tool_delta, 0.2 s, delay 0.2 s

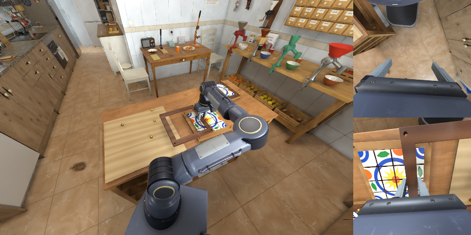R 163 567 528, 0 100 -1, -92 -1 -40, 29. L -462 343 -175, 0 100 0, -20 0 -98, 110. Base. Head -79 47. Camera 666, 0 73 68, 100 0 0

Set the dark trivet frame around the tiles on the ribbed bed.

R498405500500500502489 L500500500 B500500500
